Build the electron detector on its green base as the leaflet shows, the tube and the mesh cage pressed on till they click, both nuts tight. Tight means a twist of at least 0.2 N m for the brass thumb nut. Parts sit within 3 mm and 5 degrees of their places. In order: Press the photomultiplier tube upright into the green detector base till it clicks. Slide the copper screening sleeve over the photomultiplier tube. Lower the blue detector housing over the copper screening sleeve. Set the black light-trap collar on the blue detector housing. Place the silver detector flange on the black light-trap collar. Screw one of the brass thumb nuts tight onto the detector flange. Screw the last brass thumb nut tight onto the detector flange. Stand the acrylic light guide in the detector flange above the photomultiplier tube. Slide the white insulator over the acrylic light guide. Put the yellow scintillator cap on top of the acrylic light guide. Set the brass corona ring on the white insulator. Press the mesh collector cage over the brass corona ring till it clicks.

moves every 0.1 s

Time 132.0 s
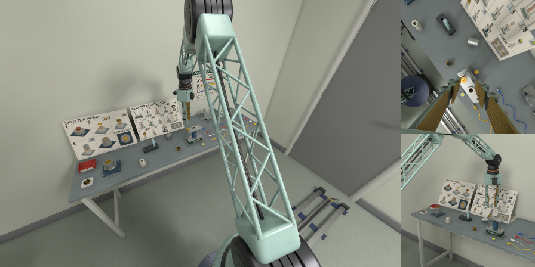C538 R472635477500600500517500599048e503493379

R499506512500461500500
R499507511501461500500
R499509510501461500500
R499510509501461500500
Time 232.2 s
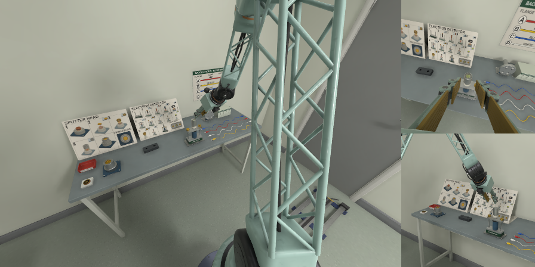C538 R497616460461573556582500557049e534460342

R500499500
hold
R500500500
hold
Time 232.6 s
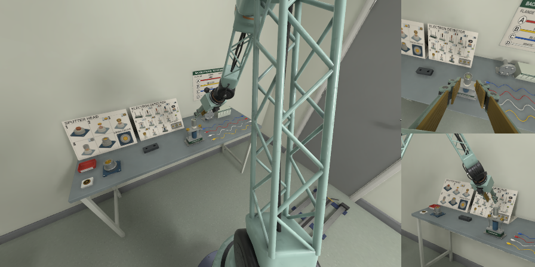C538 R497616460461573556582500557049e534460341

hold
hold
hold
hold
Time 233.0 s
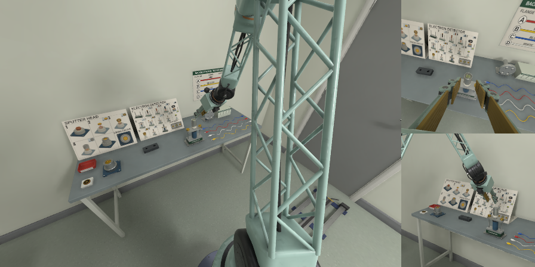C538 R497616460461573556582500557049e534460341

hold
hold
hold
hold
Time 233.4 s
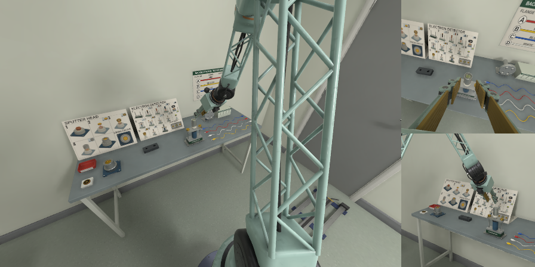C538 R497616460461573556582500557049e534460342

done
